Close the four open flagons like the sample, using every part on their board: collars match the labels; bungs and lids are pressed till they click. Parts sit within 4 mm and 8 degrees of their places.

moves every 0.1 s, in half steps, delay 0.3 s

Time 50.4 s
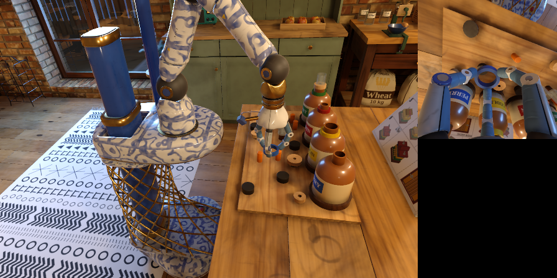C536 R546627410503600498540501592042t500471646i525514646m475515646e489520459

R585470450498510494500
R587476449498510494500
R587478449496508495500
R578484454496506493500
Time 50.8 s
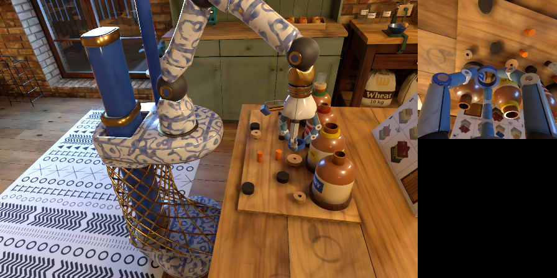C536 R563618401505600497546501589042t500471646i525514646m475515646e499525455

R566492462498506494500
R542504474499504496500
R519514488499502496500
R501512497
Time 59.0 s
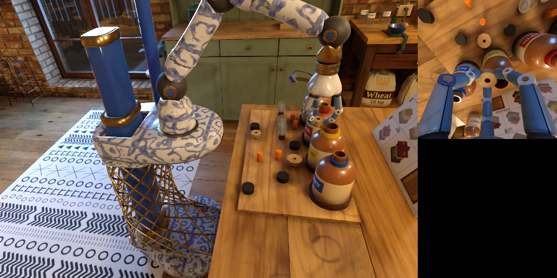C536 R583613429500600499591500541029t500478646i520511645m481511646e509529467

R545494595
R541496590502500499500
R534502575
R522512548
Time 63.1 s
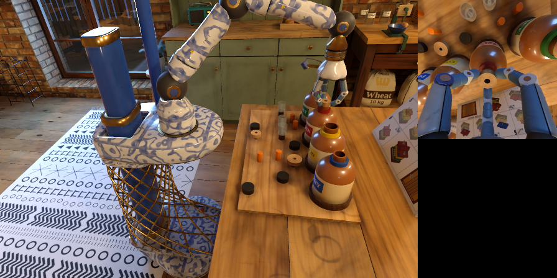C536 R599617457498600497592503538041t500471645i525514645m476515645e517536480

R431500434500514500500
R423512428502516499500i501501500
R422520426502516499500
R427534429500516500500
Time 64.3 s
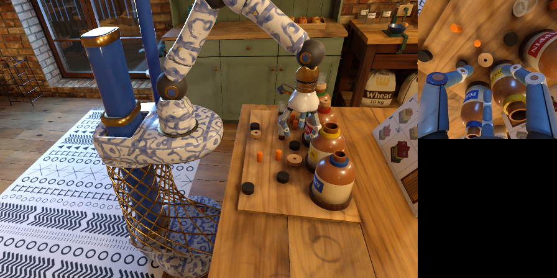C536 R568633427500600500600500507058t500463646i532519646m468519646e508529469

R496538501
R496516501
hold
hold
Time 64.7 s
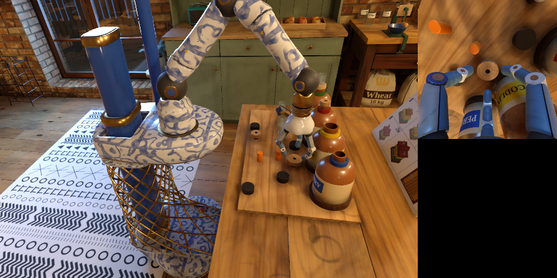C536 R567649426500600500600500504058t500463646i532519646m468519646e515534468

R499512503500500500500t500502500i498499500m502499500
R499524503t500504500i496497500m504498500
R498528501t500504500
R496522499t500504500i496498500m504498500
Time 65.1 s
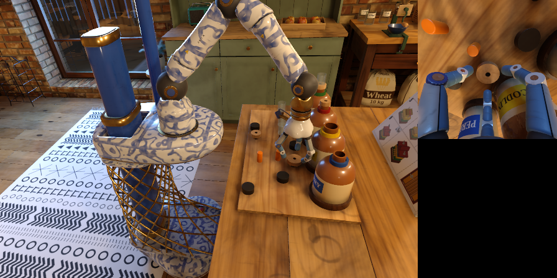C536 R567650426500600500600500504058t500463646i532519646m468519646e515534468

R496514501t500504500i496498500m503497500
Rt500504500i496498500m503497500
Rt500504500i496498500m501499500
Rt500502499i497498499m503499499
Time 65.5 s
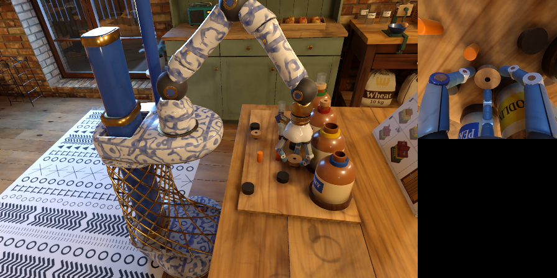C536 R567656426500600500600500504049t500468646i528516646m472517646e518536467

Rt500506498i492495497m508495497
Rt500510497i487492495m514492495
Rt500510497i487492495m514492495
hold
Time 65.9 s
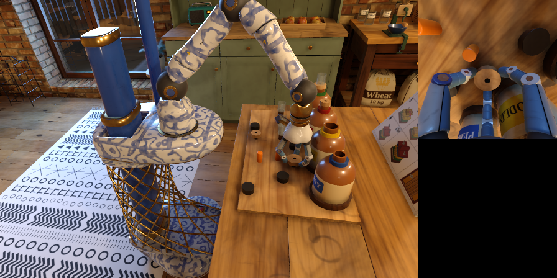C536 R567656427500600500600500504045t500470646i526515647m473516646e518536467

R497496499
R497482499
R498464501i487493495
R498438501500498500500
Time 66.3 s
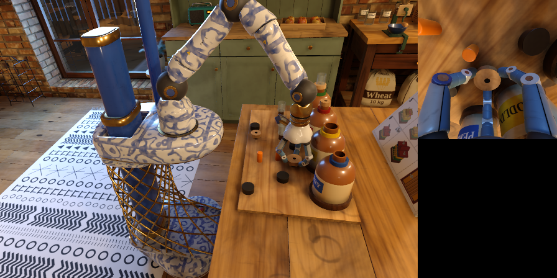C536 R567655426500600500600500504044t500470646i526515646m474515646e518536467

R498416501500494500500
R502404499500490500500
R506400498500486500500
R510398499500484500500
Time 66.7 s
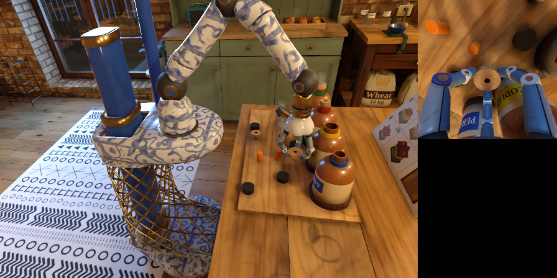C536 R567643426500600500600500506044t500470646i525515646m474515646e511531468

R516400497498482501500e507504502
R526412496499482503500
R539428496501482502500
R551454494500480500500
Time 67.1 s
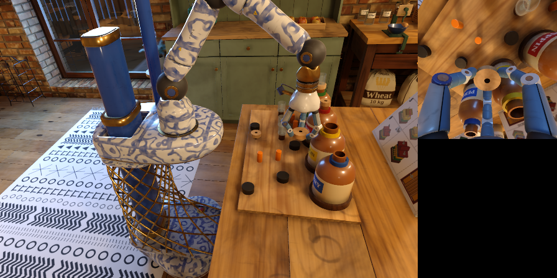C536 R571620426501600500598500519043t500470646i525515646m474515646e503526469

R560476491500480500500
R569494493500482500500
R568506491499486498500
R544516494499490498500
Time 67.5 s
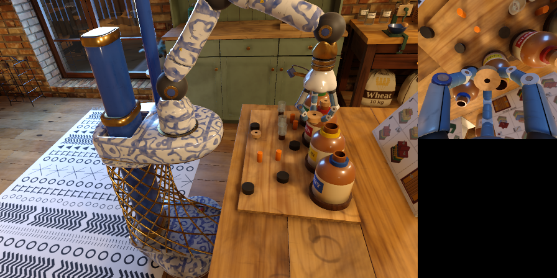C536 R583611424499600500595501532043t500470646i525515646m474515646e508529467

R518520498
R503514501
hold
hold
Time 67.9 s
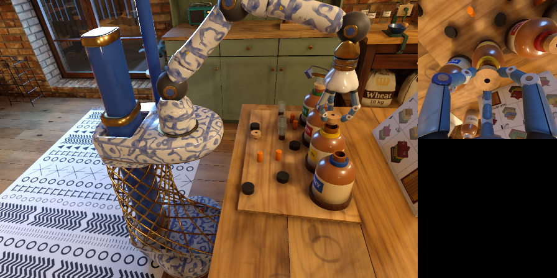C536 R591613423499600500593501538043t500470646i525515646m474515646e517536464

hold
R496504501
R497508503500500500500
R497512503
R496514501
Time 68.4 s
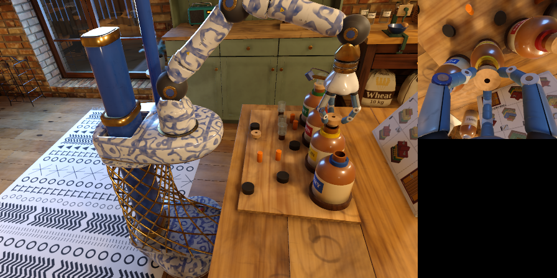C536 R591614423500600500593500538043t500470646i525515646m474515646e517536464

R496518501
R496522501
R496516501
hold
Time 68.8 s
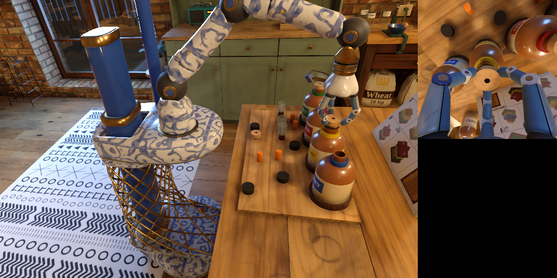C536 R592616423500600500593500538043t500470646i525515646m474515646e518537464

hold
R496504501t500514495i484490493m517491493
R496506501t500525488i471483483m530483483
R496510501t500534481i461477471m540478471
R496516501m540477471
R496522501
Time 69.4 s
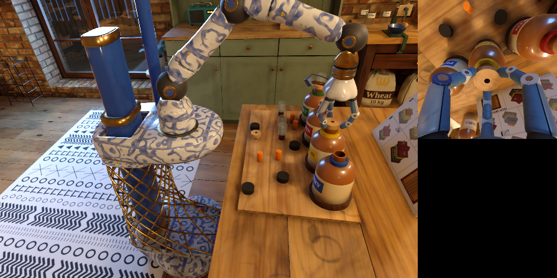C536 R592618423500600500593500538043t500470646i525514646m474515646e518537464

R498526501m539477472
R498528501501500502500t500532483i461477472
hold
R499524503
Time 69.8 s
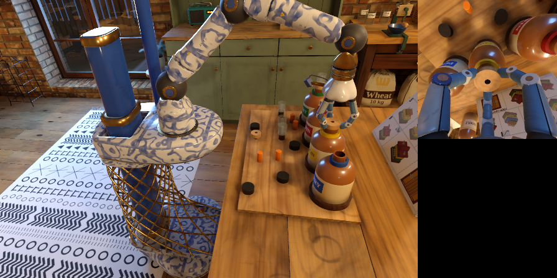C536 R591619423500600500593500538041t500472645i525515645m475515645e518537464

hold
Rt500525489i469482482m531482482
R499518503t500509497i488493496m512493496
R499512503t500499500i500500501m500500501
R497508503t500499500i501501500m499501500
R496502501t500499500i501501500m499501500
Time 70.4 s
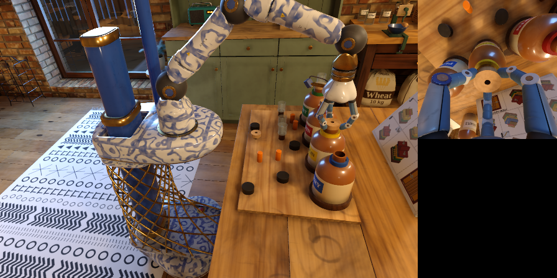C536 R591620423500600500592500538041t500471645i525514645m475515645e519538464

R496494501
R496490501
R496476501500492500500
R496456501500486500500
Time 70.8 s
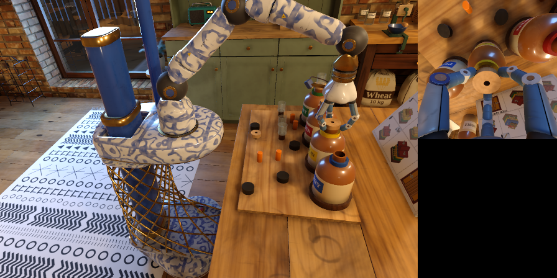C536 R592620423499600500592501538047t500468645i527515646m473516645e519538464

R494442502499482498500t500501499
R489440506499480498500t500499500i502501500m499500500
R471466522500478500500t500498501i503502501m498501501
R452500540500476500500t500497501m497501501e488488521
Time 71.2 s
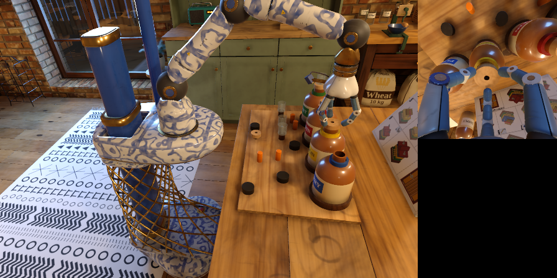C536 R592613423499600500590501544047t500469645i527515645m473516645e517536464

R432528557500476500500t500498501
R423542569500476500500t500498501
R420550572500476500500
R419554570499476503500
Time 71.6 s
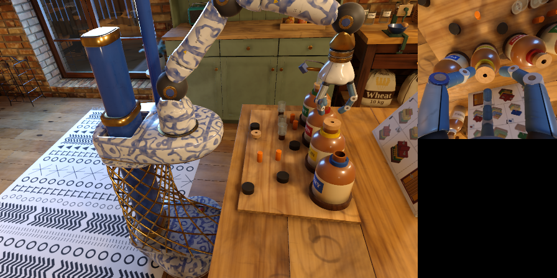C536 R585609429500600500581500559051t500467646i529517646m471517646e507528468

R419554570499476503500
R419554570501478502500
R421556569500478500500
R423558567500478500500
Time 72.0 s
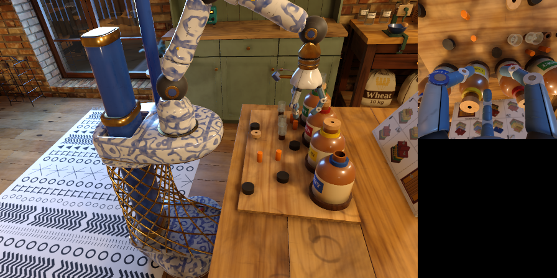C536 R567621446500600500568500574053t500465647i530517646m470517646e493521472

R425562566501480502500
R428568563501484502500
R436574556500490500500
R449574544
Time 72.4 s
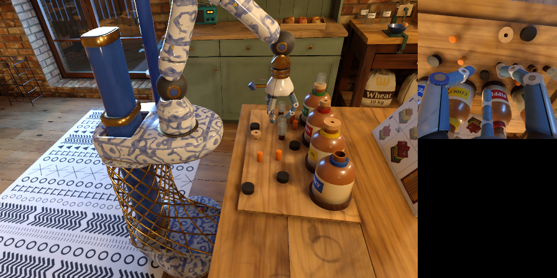C536 R553631458501600500557500582053t500465647i530517646m470517646e484518473

R469560527
R487540511
R492520502
hold
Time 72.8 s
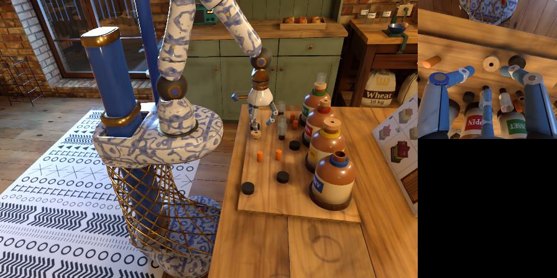C536 R541647469500600499552500586053t500465647i530517646m470517646e487519476

R498500501
hold
hold
hold
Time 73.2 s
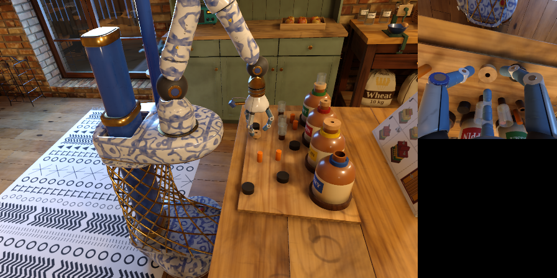C536 R540650469500600500552500586053t500465647i530517646m470517646e490520476

R498510501t500505500i496498500m503498500
R501522502
R501526502t500505500i496498500m504498500e552522513
R498522501t500505500i496498500m503498500e547520510
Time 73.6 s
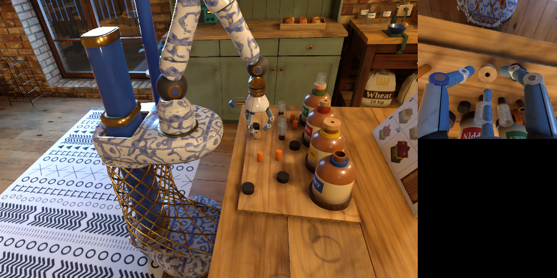C536 R541651469500600500552500586052t500466647i529517646m471517646e490520477

R496512501500500500500t500505500i496498500m503498500e535516506
Rt500505500i496498500m503498500e528514502
Rt500505500i496498500m503498500
Rt500501500i499499500m501500500
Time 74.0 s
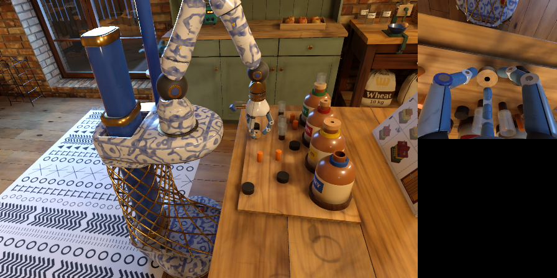C536 R541656470500600500552500586040t500473647i524514646m475514646e495522478

Rt500504498i495497498m505498498
Rt500508496i490494495m510494496
Rt500511495i486491493m514492494
Ri487492494
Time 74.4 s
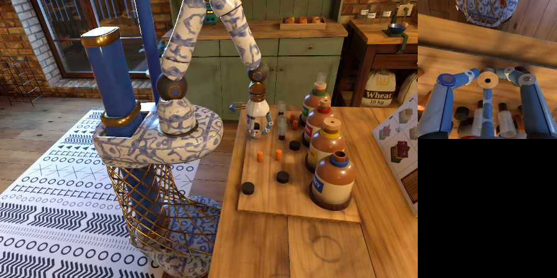C536 R541655470500600500552500586037t500475647i523514647m476514646e495522478

hold
hold
R500484494
R506464486
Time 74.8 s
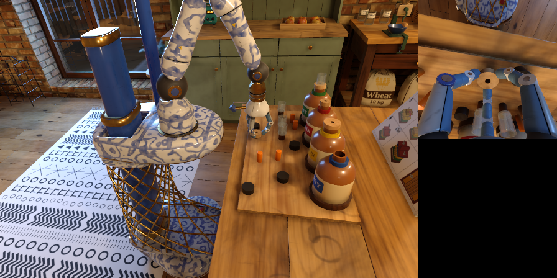C536 R541655470500600500552500586034t500476646i521513646m477513646e495522478

R518450463
R529444440
R539444425500502500500
R542448420
